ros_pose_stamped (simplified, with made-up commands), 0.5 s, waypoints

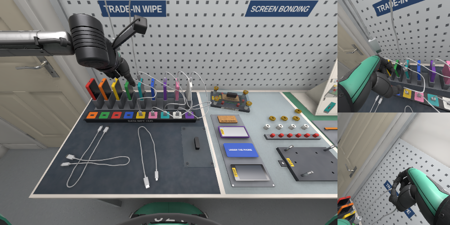R 532 137 519, 43 38 -82, 63 53 57, 0, tips 18 40 107, 20 52 108, 7 45 64, -10 43 57, -21 42 52. L 497 138 246, 28 -21 -94, -83 -55 -13, 26, tips 15 -18 124, 15 -75 125, 6 -44 74, -10 -40 66, -22 -39 60. Base. Head 0 43. Camera 118 0 488, 67 0 -74, 0 -100 0
right_pose: {position: {x: 0.5316, y: 0.1372, z: 0.5195}, orientation: {x: 0.399, y: 0.867, z: 0.274, w: 0.121}}
right_gripper: {position: 0.0000}
right_thumb: {thumb_x: 0.0180, thumb_y: 0.0399, thumb_z: 0.1069}
right_index: {index_x: 0.0197, index_y: 0.0525, index_z: 0.1083}
right_middle: {middle_x: 0.0066, middle_y: 0.0445, middle_z: 0.0641}
right_ring: {ring_x: -0.0099, ring_y: 0.0429, ring_z: 0.0573}
right_little: {little_x: -0.0213, little_y: 0.0415, little_z: 0.0520}
left_pose: {position: {x: 0.4973, y: 0.1383, z: 0.2464}, orientation: {x: 0.861, y: -0.476, z: 0.178, w: 0.024}}
left_gripper: {position: 0.0264}
left_thumb: {thumb_x: 0.0150, thumb_y: -0.0183, thumb_z: 0.1242}
left_index: {index_x: 0.0151, index_y: -0.0755, index_z: 0.1253}
left_middle: {middle_x: 0.0064, middle_y: -0.0439, middle_z: 0.0743}
left_ring: {ring_x: -0.0101, ring_y: -0.0402, ring_z: 0.0658}
left_little: {little_x: -0.0215, little_y: -0.0389, little_z: 0.0595}
base: {forward: 0.0000, left: 0.0000, turn_left: 0.000}
head: {pan: -0.001, tilt: 0.756}

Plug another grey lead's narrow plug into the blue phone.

right_pose: {position: {x: 0.5313, y: 0.1373, z: 0.5196}, orientation: {x: 0.399, y: 0.867, z: 0.274, w: 0.121}}
right_thumb: {thumb_x: 0.0178, thumb_y: 0.0449, thumb_z: 0.1039}
right_index: {index_x: 0.0203, index_y: 0.0475, index_z: 0.1053}
right_middle: {middle_x: 0.0066, middle_y: 0.0445, middle_z: 0.0642}
right_ring: {ring_x: -0.0100, ring_y: 0.0429, ring_z: 0.0573}
right_little: {little_x: -0.0209, little_y: 0.0415, little_z: 0.0520}
left_pose: {position: {x: 0.5316, y: 0.1171, z: 0.2483}, orientation: {x: 0.846, y: -0.495, z: 0.198, w: 0.013}}
left_gripper: {position: 0.0173}
left_thumb: {thumb_x: 0.0152, thumb_y: -0.0247, thumb_z: 0.1242}
left_index: {index_x: 0.0152, index_y: -0.0685, index_z: 0.1253}
left_middle: {middle_x: 0.0064, middle_y: -0.0439, middle_z: 0.0744}
left_ring: {ring_x: -0.0102, ring_y: -0.0404, ring_z: 0.0656}
left_little: {little_x: -0.0207, little_y: -0.0394, little_z: 0.0590}
base: {forward: 0.0001, left: 0.0001, turn_left: 0.000}
